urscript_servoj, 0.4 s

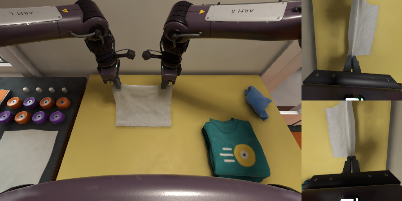R joints 108 20 -114 88 -67 19 69, 522 -55 941, 0 10 -99, 100 0 0, 4. L joints 108 32 -114 92 -70 17 60, 524 138 942, -1 -10 -99, -100 0 1, 4. Torso joints 718. Base. Head 0 56. Camera 128 1 1416, 55 0 -83, 0 -100 0
servoj([1.8800, 0.3479, -1.9933, 1.5406, -1.1609, 0.3298, 1.2124]) # right
rq_move(246) # right
servoj([1.8771, 0.5639, -1.9890, 1.6028, -1.2203, 0.3038, 1.0391]) # left
rq_move(245) # left
set_torso([0.718])
set_base([0.000, 0.000, 0.0000])
set_head([-0.0004, 0.9786])

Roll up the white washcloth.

servoj([1.9687, 0.3067, -1.9709, 1.4325, -1.2479, 0.4503, 1.1411]) # right
rq_move(255) # right
servoj([2.0059, 0.4994, -2.0286, 1.5084, -1.2650, 0.4517, 0.9970]) # left
rq_move(255) # left
set_base([0.000, 0.000, -0.0001])
